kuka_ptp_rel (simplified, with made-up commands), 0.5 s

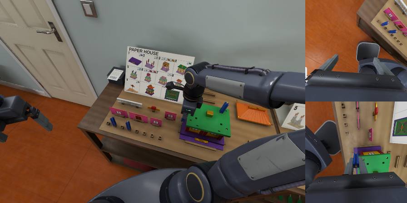R joints 4 -1 5 121 -22 63 -44, 327 -256 221, 0 1 -100, 84 -55 0, 15. L joints -17 -8 -8 100 -21 91 9, 324 278 362, 0 0 -100, 0 -100 0, 110. Torso joints 478. Base. Camera 44 -22 726, 60 -18 -78, -29 -96 0

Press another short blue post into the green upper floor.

R: PTP_REL {A1 9.01, A2 -6.74, A3 -12.63, A4 -3.66, A5 0.59, A6 2.40, A7 -24.12}
R: GRIP(0.4)
